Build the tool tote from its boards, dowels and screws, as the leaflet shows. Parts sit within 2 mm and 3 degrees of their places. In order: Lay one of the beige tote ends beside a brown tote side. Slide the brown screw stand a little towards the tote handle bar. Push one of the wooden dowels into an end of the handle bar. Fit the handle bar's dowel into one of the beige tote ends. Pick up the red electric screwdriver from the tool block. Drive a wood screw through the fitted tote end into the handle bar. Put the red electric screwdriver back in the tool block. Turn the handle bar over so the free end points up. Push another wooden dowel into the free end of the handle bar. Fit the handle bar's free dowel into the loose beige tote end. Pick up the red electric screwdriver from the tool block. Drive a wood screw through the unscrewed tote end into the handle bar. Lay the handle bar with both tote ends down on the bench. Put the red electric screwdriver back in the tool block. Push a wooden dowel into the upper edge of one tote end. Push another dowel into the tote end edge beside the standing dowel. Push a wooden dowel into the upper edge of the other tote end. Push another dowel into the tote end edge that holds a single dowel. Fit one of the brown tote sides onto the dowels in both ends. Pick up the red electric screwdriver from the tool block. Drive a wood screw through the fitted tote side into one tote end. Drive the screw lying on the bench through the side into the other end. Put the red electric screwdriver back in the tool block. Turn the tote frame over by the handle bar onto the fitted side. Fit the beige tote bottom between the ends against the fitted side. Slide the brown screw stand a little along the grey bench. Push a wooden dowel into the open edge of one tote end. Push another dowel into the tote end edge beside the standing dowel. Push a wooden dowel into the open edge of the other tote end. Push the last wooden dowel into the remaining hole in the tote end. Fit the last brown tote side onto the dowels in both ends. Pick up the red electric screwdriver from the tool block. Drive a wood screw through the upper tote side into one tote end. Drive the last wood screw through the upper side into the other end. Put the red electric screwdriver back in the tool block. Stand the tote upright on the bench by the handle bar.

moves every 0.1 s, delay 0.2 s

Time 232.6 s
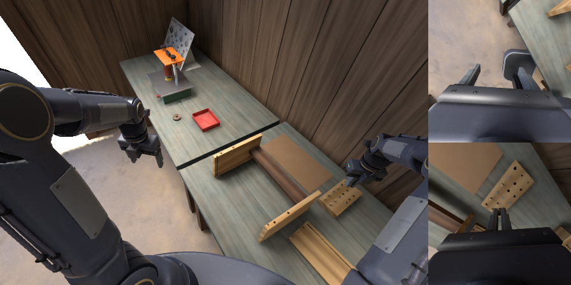C550 R630674339500600501598500479006e602563284 L446645344499600500598501479086e443538283 E512549

R457480480
R449480475
R445483473
R450488476
R457492480
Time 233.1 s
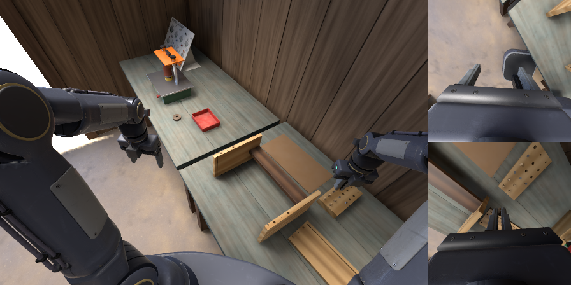C550 R608664329500600501598500479006e591549273 L446645344499600500598501479086e443538283 E512549

R462495482500500500500
R463496482
R455495479
R447495475
R443495473
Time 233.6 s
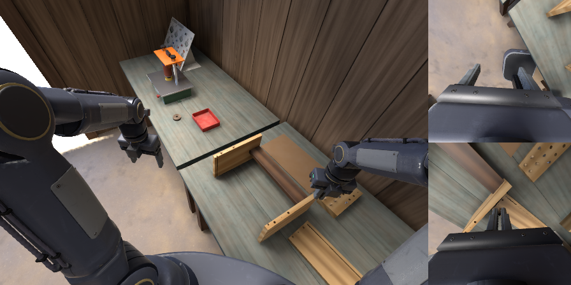C550 R586660319500600501598500479006e583542265 L447645344499600500598501479086e443538283 E512549

R444495473
R450495475
R459497480
R476505488
R491513495
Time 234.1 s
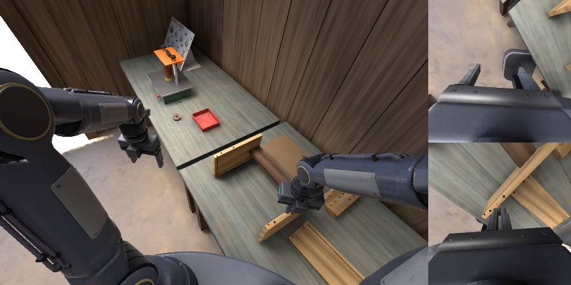C550 R558658306501600501598499479006e575538260 L447645344499600500598501479086e444538283 E512549

R499511499
hold
hold
R500499498
hold
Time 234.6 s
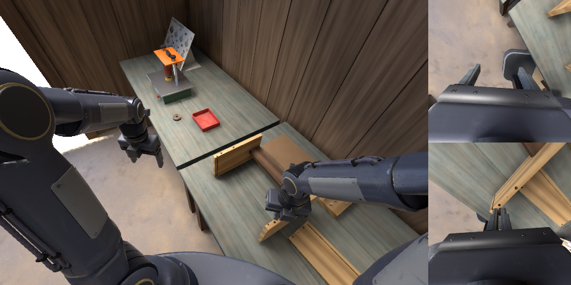C550 R554662304500600500598500479006e573538263 L447645344499600500598501479086e444538283 E512549

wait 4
R501500499
hold
hold
hold
R500505500
R500510500
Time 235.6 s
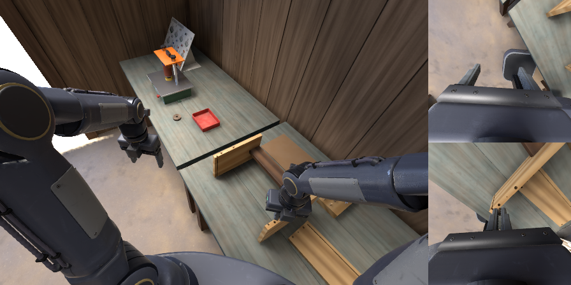C550 R554662304500600501598500479006e573538263 L447645344499600500598501479086e444538283 E512549

R500512500
R500511499
R500509499500500500500
R500507499
R500504499
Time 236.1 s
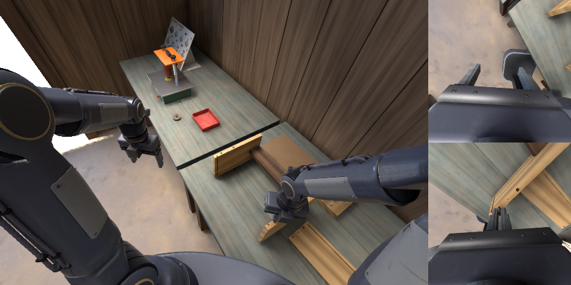C550 R554667304500600500598500480006e571540270 L447645344499600500598501479086e444538283 E512549

hold
hold
R501504499
R501506499500500500510
R501505499500500500507
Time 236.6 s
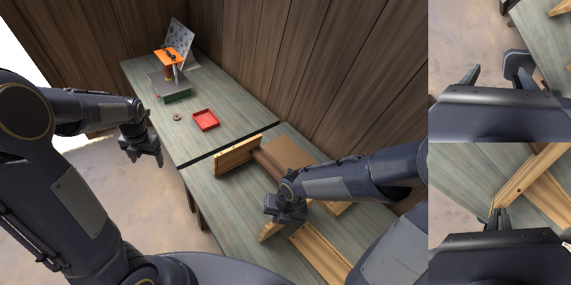C550 R554668304500600500598500480006e570541271 L447645344499600500598501479086e444538283 E512549

hold
hold
hold
hold
R499498499
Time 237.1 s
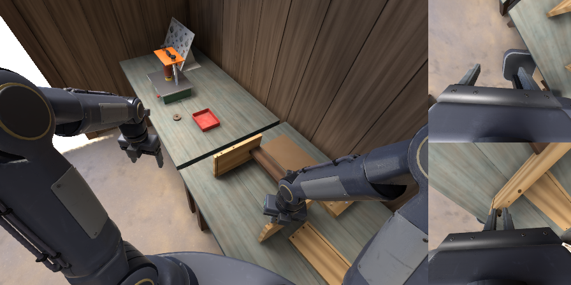C550 R554670304500600500598500480013e570542273 L447645344499600500598501479086e444538283 E512549

R500491499
R500484499
R500483498500500500500
R499486499
R495494500
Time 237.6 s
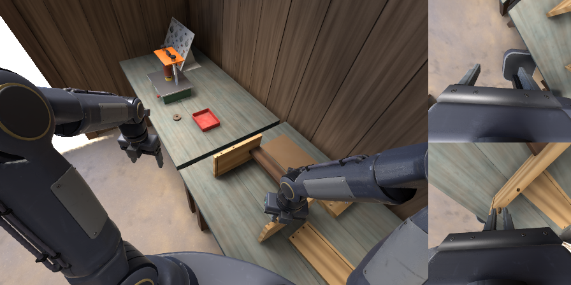C550 R554665304500600500598500480013e572540267 L447645344499600500598501479086e444538283 E512549

R492503501
R493510500
R497514500
R500514499
R501513499
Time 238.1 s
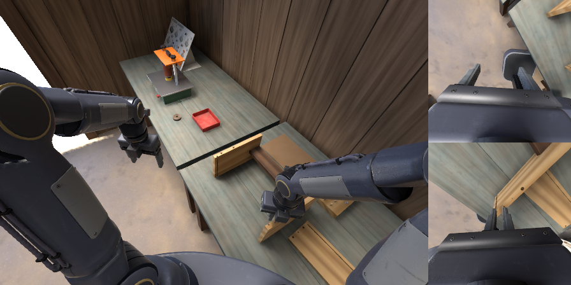C550 R551667305501600500598499480013e569540270 L447645344499600500598501479086e444538283 E512549

R501515499
R501515499
R501516499
R501517499
R501516499
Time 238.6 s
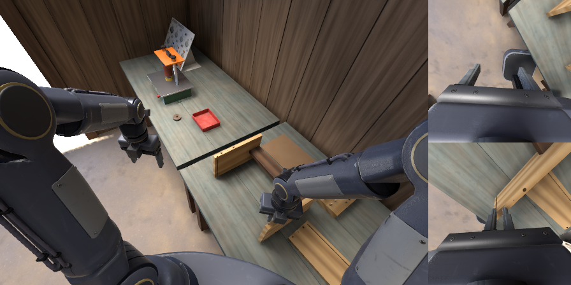C550 R551669305501600500598499480013e568541273 L447645345499600500598501479086e444538284 E512549

hold
hold
R501503499
R501491499
R501478499
R502470499
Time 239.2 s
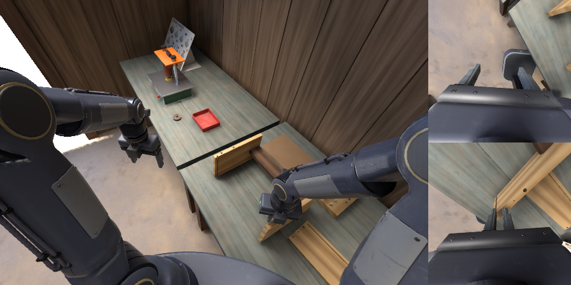C550 R551669305501600500598499480013e568541272 L447645344499600500598501479086e444538283 E512549

R510478503
R520489509500500500503
R532499516
R541504522
R549505525
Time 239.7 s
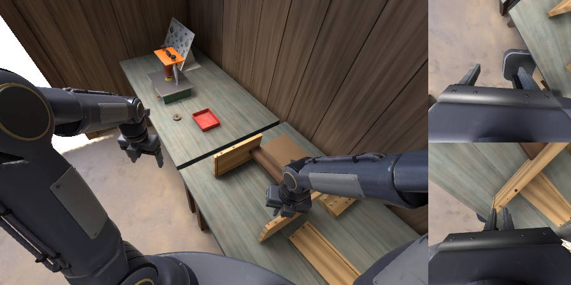C550 R557660308500600500598500480013e575539264 L447645345499600500598501479086e444538283 E512549

R553504526500500500504
R554504528
R554505528
R550506526
R543506522
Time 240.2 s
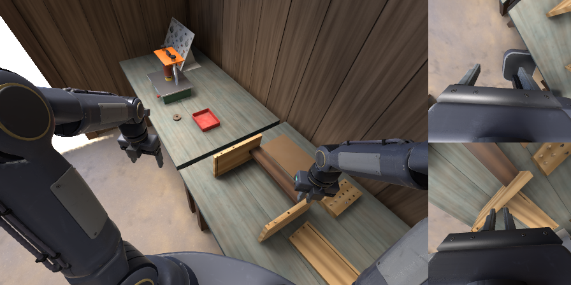C550 R584662322500600499598500480017e585545272 L447645344499600500598501479086e443538283 E512549

R536506518
R532506517500500499503
R538510519
R544515523501500500500
R548520524
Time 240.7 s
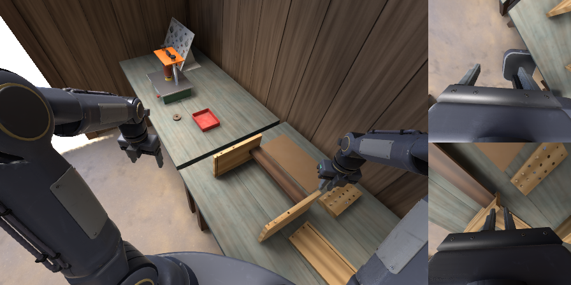C550 R605666334500600499598500480017e593554280 L447645344499600500598501479086e443538283 E512549

R547524524
R540525521
R532525517
R526526514
R523528512
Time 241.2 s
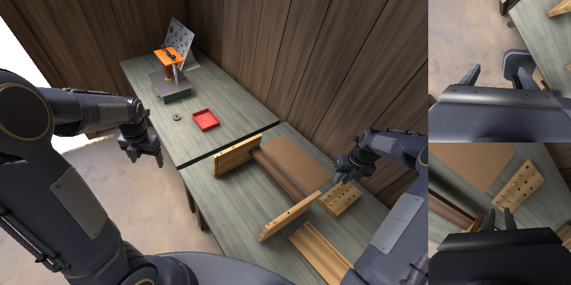C550 R626677345500600499598500480020e602568289 L446645344499600500598501479086e443538283 E512549

R519529510
R516530508
R509525504
R503519501
R499510500
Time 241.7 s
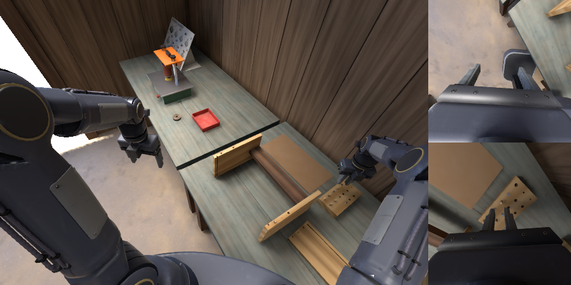C550 R639693351500600499598500480020e609589296 L446645344499600500598501479086e443538282 E512549

R499503499
hold
hold
hold
hold
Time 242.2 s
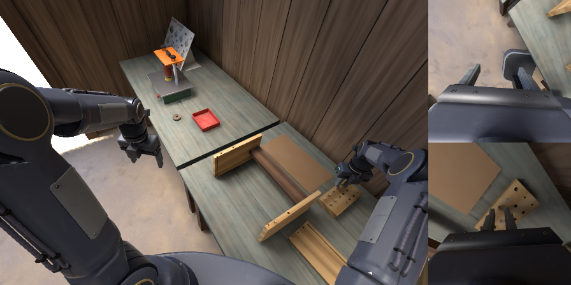C550 R639697351500600500598500480020e609590297 L446645344499600500598501479086e443538283 E512549

hold
hold
R499498499
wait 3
R500507499
R499514499
R499516499
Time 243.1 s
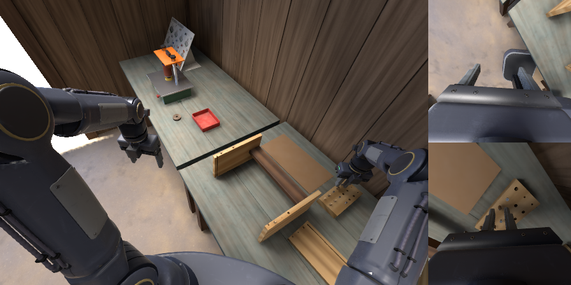C550 R639698351500600500598500480020e609591297 L446645344499600500598501479086e443538283 E512549

R499513499
R499508499
hold
hold
R500498499500500500480
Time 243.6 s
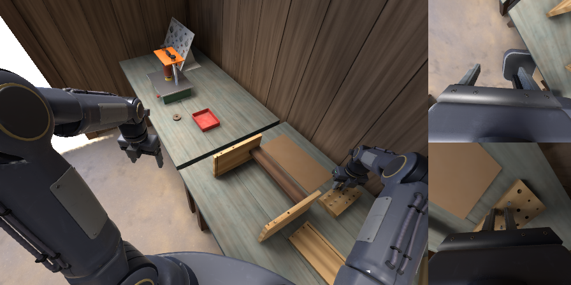C550 R639704351500600500598500480020e609595299 L446645344499600500598501479086e443538283 E512549

hold
hold
hold
hold
hold
hold
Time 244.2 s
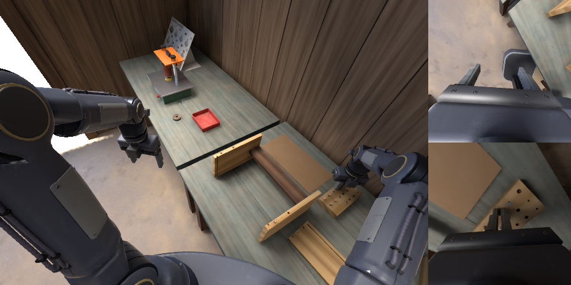C550 R639704351500600500598500480006e609595298 L446645344499600500598501479086e443538283 E512549

hold
R499488499
R499476499
R499468499
R499467498
R493469496
R487472493
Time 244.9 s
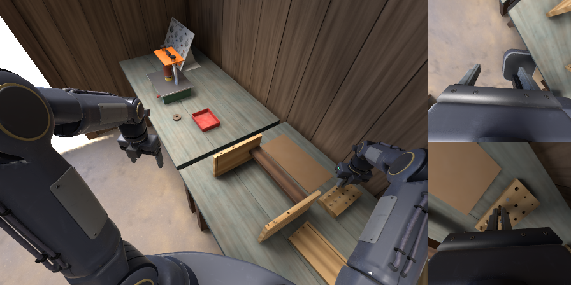C550 R639694351500600500598500480006e608586296 L446645344499600500598501479086e443538283 E512549

R477471487
R469470482
R461468478
R455467474
R451468472
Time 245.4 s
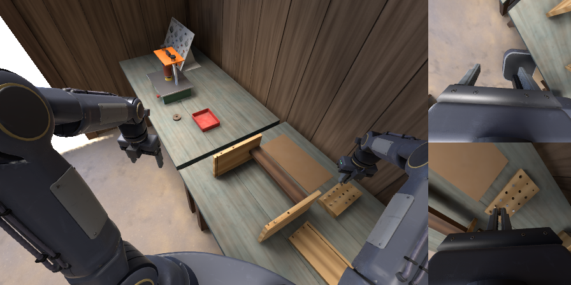C550 R628678345500600500598500480006e601568288 L446645344499600500598501479086e443538283 E512549

R452471473
R455476475
R461481478
R465485480
R467487481
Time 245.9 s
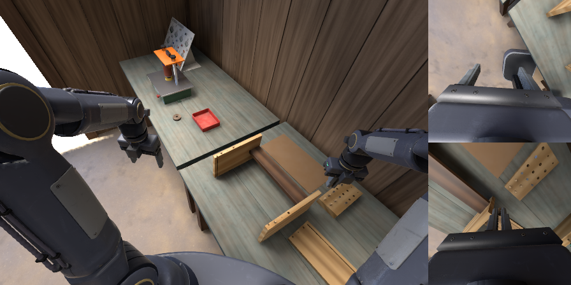C550 R604664332500600500598500480006e590550275 L447645344499600500598501479086e443538283 E512549

R461487478500500500500
R454486474
R451489472
R453494473
R462501478
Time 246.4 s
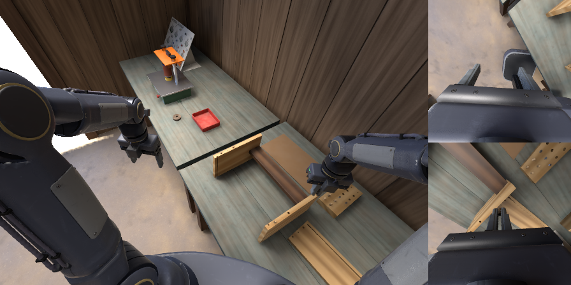C550 R582657320501600500598499479006e583541264 L447645344499600500598501479086e443538283 E512549

R472506483
R484512491
R493515496
R499511498
hold
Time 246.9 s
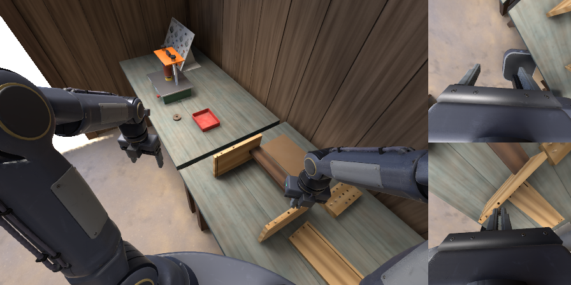C550 R567660312501600500598499480006e579540265 L447645344499600500598501479086e444538283 E512549

hold
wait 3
R500500499
hold
R501500499
hold
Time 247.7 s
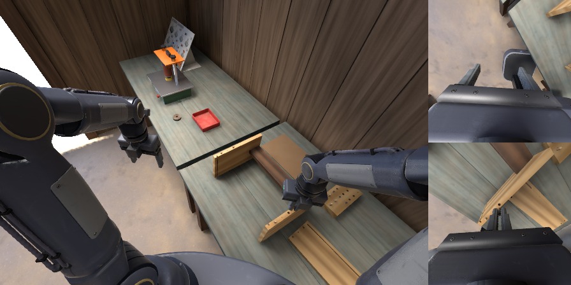C550 R567662312500600500598500480006e579540266 L447645344499600500598501479086e443538283 E512549

hold
hold
R500505500
R500510500
R500512500
R500511499
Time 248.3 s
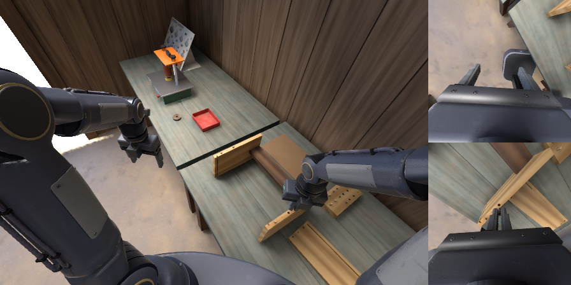C550 R567663312500600500598500480006e578541268 L447645344499600500598501479086e444538283 E512549

R500510499
R500508499
R500504499
hold
hold
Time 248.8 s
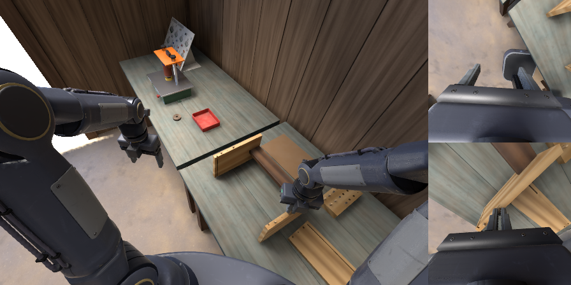C550 R567668312500600500598500480006e578543272 L447645344499600500598501479086e444538283 E512549

hold
R500503499
R500506499500500500510
R500506499500500500507
hold
hold
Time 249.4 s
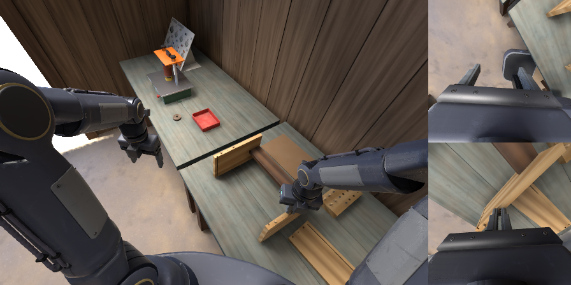C550 R567670312500600500598500480007e577544274 L447645344499600500598501479086e444538283 E512549

R500498499
R500490499
R500483499
R500482499
R499487499
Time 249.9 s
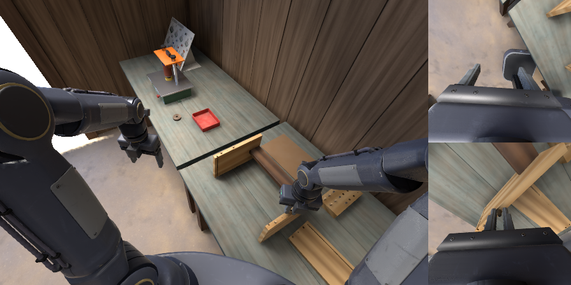C550 R567669312500600500598500479013e577543273 L447645344499600500598501479086e443538283 E512549

R495495500
R491502501
R493510501
R498514500
R501514499
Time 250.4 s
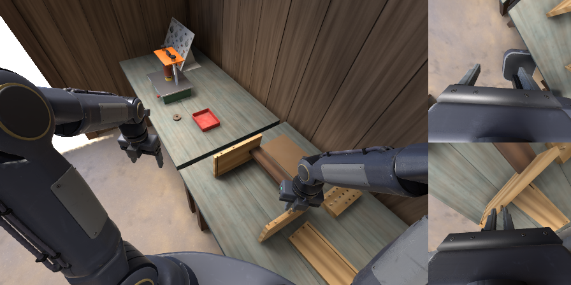C550 R565665313500600500598500480013e577542271 L447645344499600500598501479086e444538283 E512549

R501514498
R501515498
R501516498
R501517498
R501518498
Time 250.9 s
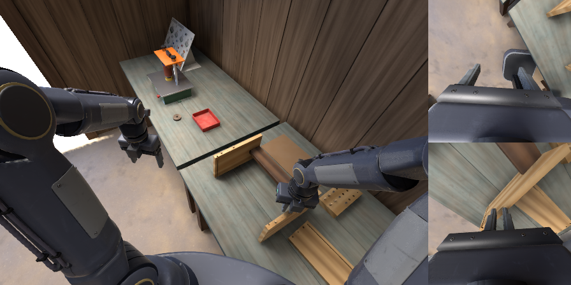C550 R565669313501600500598499480013e576543275 L447645345499600500598501479086e444538284 E512549

hold
hold
hold
R501503498 L512499496500500500497
R501492498 L525499491
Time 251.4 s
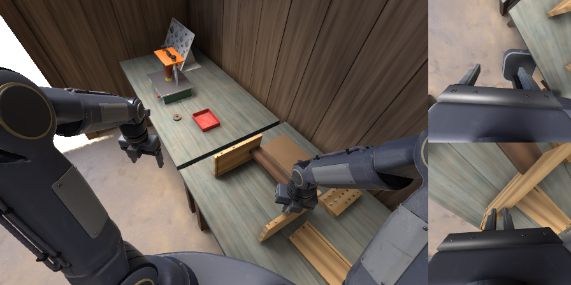C550 R565670313502600500598498480013e575544276 L447645345499600500598501479086e444538284 E512549

R501478498 L540498484
R501468498501497501509 L549498479500500500484
R502469497501490501500 L555499476
R504475497500483500517 L558501476500500500492
R507482497500480500500 L558504475
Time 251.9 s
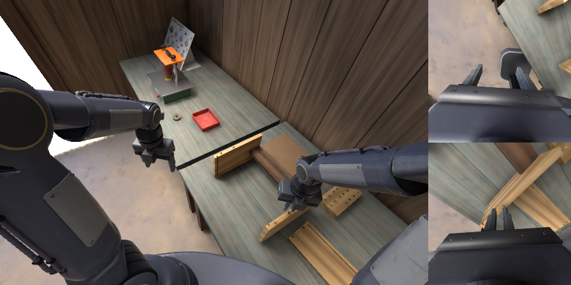C550 R565661312500600500599500483013e579540264 L464645338499600500598501480067e447536280 E512549

R509488496500480500515 L557505474500501500493
R512491494500481500500 L557506474500503499500
R514492492500480500507 L558507473500506499492
R515493492500482500500 L555509473500514499500
R515494492500483500507 L556510473499521499493
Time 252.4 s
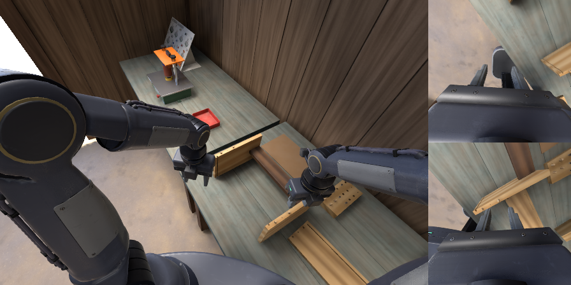C550 R570653311500600501598500518044e583539255 L495647324499600500597501477047e460536281 E512549

R516496492500483500500 L555511473499526499500
R518497491500482500508 L555511473500529499492
R521498489500481499500 L555513472500530499500e540510503
R523499488500481499508 L554514471500531499493
R524500488500481500500 L554515471500531499500
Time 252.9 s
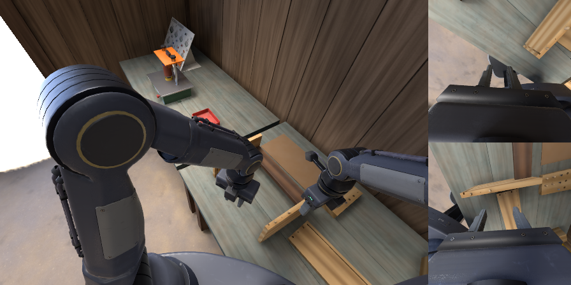C550 R579650306499600500587500550060e586538248 L525653310499600500579501438031e480539283 E512549

R523502489500482500507 L552516472499531499493
R522503489500482500500 L545515475499529500500
R522504489500482499508 L537513479500527499496
R523505489500482499500 L530511483500523499500
R522507489500481500507 L525510485500520499495
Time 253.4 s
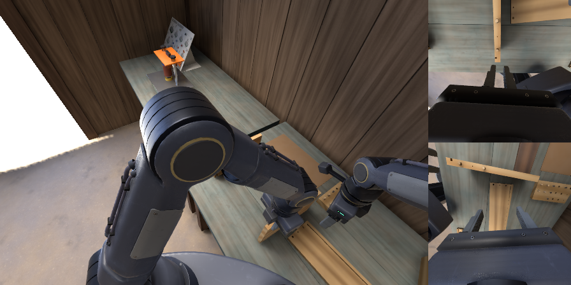C550 R591652301499600500565500576082e588539244 L551661296498600500534500406013e499548285 E512549

R522508489500481500500 L526511484500521499500
R521509489500481499506 L529513482500523499500
R520510490500482499500 L528513483500522500500
R520513490500482500504 L525513483500520500494
R521516490500482500500 L525514483500521499500
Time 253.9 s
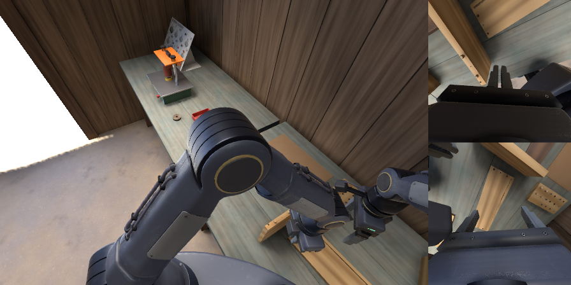C550 R604656295500600500535500594096e590540244 L567668287499600500494500400006e511557285 E512549

R522518489500481499500 L527515482500523499500
R522520489500481499500 L525514483500522499500
R520521490500481500500 L521513484500520499500
R517523491500482500500 L522516483500524499500
R515524492500483500500 L524521481500528500500
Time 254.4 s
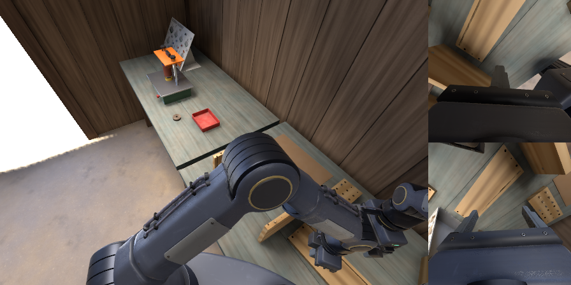C550 R615666290500600500502500600100e597544250 L580676279499600500456500410000e521568285 E512549

R514527493500482499500 L527528476500529500500
R513529493501481499500 L526533474500525499500
R510533493501481500500 L518536476500516499500
R508537495500480500500 L510537479500507499500
R506540497500480499500 L503530487500502499500
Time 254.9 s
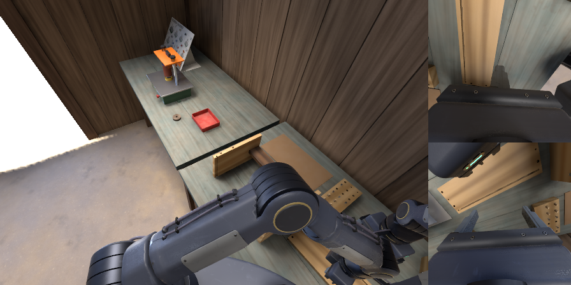C550 R623681286500600500469500595100e608553257 L594690267499600500420500440000e533586280 E512549

R504541497500482499500 L500521495
R502532498500489500500 L499510499
R500522499500495500500
R500509499
hold
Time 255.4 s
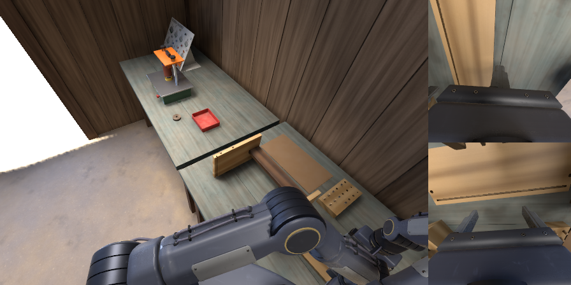C550 R626700285499600499443500582100e618567266 L595702263500600500418500443000e536593277 E512549

hold
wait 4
R498499500
R497499500
R498499499
hold
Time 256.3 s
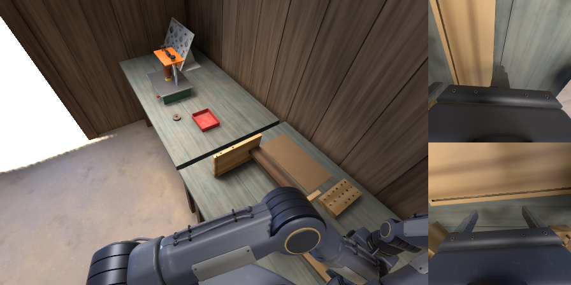C550 R626702285500600500443500582100e618567267 L595702263500600500418500443000e536593277 E512549

hold
E498500
E483502
E454506
E420511
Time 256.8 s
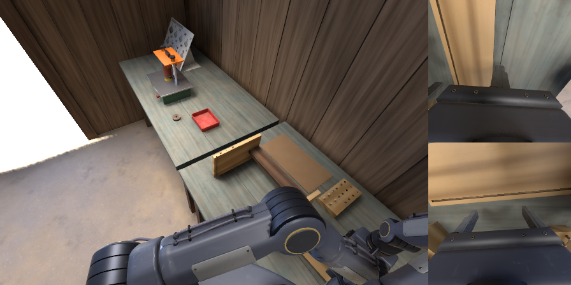C550 R625702287500600499441500581100e617567268 L595702264500600500419500441000e535593278 E511549

E389516
E372518
E369518
E384516
E413512
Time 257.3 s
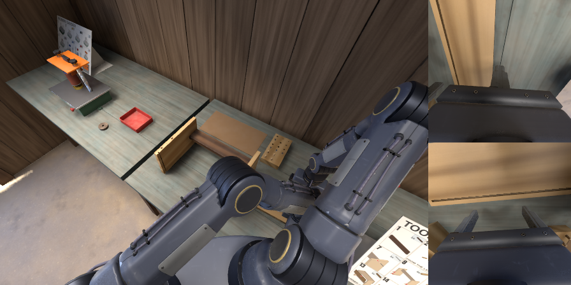C554 R576700342500600499408500539100e579565322 L561700307500600500461500408000e504591288 E480554

E449507
hold
hold
hold
hold
